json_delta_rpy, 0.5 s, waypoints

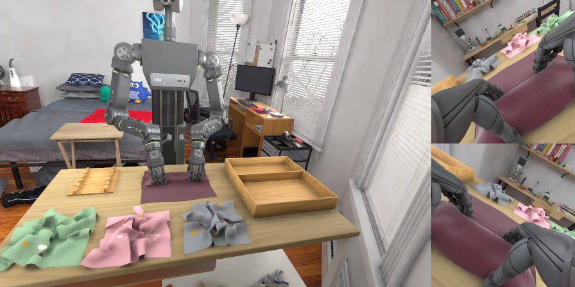R 457 -47 16, 3 24 -97, 100 0 3, 80, tips 13 -7 104, 17 85 106, 3 86 105, -10 85 102, -23 85 87. L 456 66 16, 3 -24 -97, -100 0 -3, 80, tips 12 7 104, 18 -86 105, 4 -86 105, -10 -86 102, -23 -85 87. Base. Camera 1273 -71 499, -89 26 -37, 25 96 8

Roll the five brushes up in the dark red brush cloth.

{"right": {"position": {"x": -6.3, "y": -0.4, "z": 0.0}, "rotation": {"roll": 0.0, "pitch": -0.9, "yaw": 0.0}, "grip": 0.49, "thumb": {"thumb_x": -0.7, "thumb_y": 18.0, "thumb_z": 0.2}, "index": {"index_x": -0.1, "index_y": -20.1, "index_z": 0.2}, "middle": {"middle_x": 0.1, "middle_y": -22.4, "middle_z": 0.1}, "ring": {"ring_x": 0.1, "ring_y": -22.3, "ring_z": 0.0}, "little": {"little_x": 0.0, "little_y": -20.6, "little_z": 4.5}}, "left": {"position": {"x": -6.3, "y": -0.4, "z": 0.0}, "rotation": {"roll": 0.1, "pitch": -0.9, "yaw": 0.0}, "grip": 0.50, "thumb": {"thumb_x": 0.5, "thumb_y": -17.3, "thumb_z": 0.2}, "index": {"index_x": 0.0, "index_y": 21.1, "index_z": 0.2}, "middle": {"middle_x": 0.0, "middle_y": 22.1, "middle_z": 0.0}, "ring": {"ring_x": 0.1, "ring_y": 22.7, "ring_z": 0.0}, "little": {"little_x": 0.0, "little_y": 19.8, "little_z": 4.3}}, "base": {"forward": -0.1, "left": 0.0, "turn_left": 0.0}}
